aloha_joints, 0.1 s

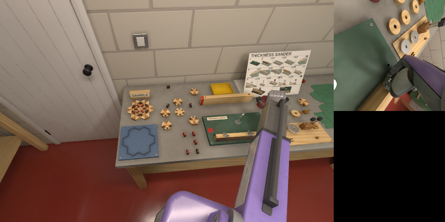R joints 13 82 185 -19 -93 43, 631 -171 45, -55 27 -79, 32 -81 -49, 0, tips 16 37 120, 16 62 122, 7 33 70, -7 28 62, -17 31 56. Torso joints 699. Base. Camera 27 196 831, 57 20 -80, 33 -94 0
[0.220, 1.429, 0.185, -0.326, -1.619, 0.757, 0.00, 0.016, 0.037, 0.120, 0.016, 0.062, 0.122, 0.007, 0.033, 0.070, -0.007, 0.028, 0.062, -0.017, 0.031, 0.056, 0.699, 0.000, 0.000, 0.000]

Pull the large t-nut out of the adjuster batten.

[0.222, 1.429, 0.186, -0.326, -1.621, 0.753, 0.00, 0.020, 0.063, 0.106, 0.022, 0.032, 0.110, 0.007, 0.033, 0.069, -0.008, 0.029, 0.062, -0.016, 0.031, 0.056, 0.699, 0.000, 0.000, 0.000]
